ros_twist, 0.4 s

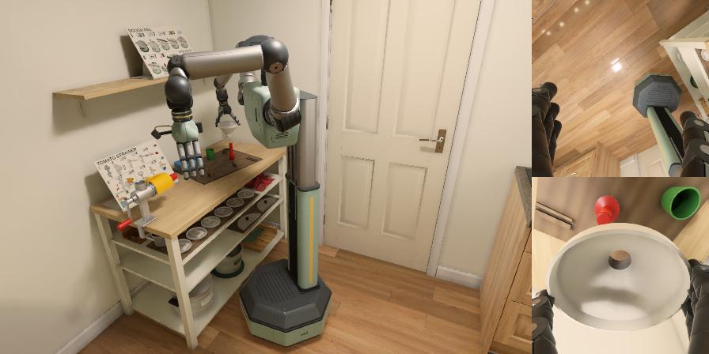R 86 -762 262, -14 -22 -97, 85 -53 0, 126, tips 0 -81 142, 23 75 146, 0 78 145, -23 75 146. L 496 457 490, 0 0 -100, 0 -100 0, 126, tips 0 76 145, 23 -74 147, 0 -74 147, -23 -74 147. Base. Camera 588 1453 886, -30 -86 -42, -94 35 -5

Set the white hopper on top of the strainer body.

right_twist: {linear: {x: -0.010, y: 0.143, z: 0.141}, angular: {x: 0.00, y: 0.01, z: -1.08}}
right_gripper: {position: 0.126}
right_thumb: {thumb_x: 0.000, thumb_y: 0.000, thumb_z: 0.000}
right_index: {index_x: 0.000, index_y: 0.000, index_z: 0.000}
right_middle: {middle_x: 0.000, middle_y: 0.000, middle_z: 0.000}
right_ring: {ring_x: 0.000, ring_y: 0.000, ring_z: 0.000}
left_twist: {linear: {x: 0.000, y: 0.001, z: 0.000}, angular: {x: 0.00, y: 0.00, z: 0.00}}
left_gripper: {position: 0.126}
left_thumb: {thumb_x: 0.000, thumb_y: 0.000, thumb_z: 0.000}
left_index: {index_x: 0.000, index_y: 0.000, index_z: 0.000}
left_middle: {middle_x: 0.000, middle_y: 0.000, middle_z: 0.000}
left_ring: {ring_x: 0.000, ring_y: 0.000, ring_z: 0.000}
cmd_vel: {linear: {x: 0.000, y: 0.000}, angular: {z: 0.000}}
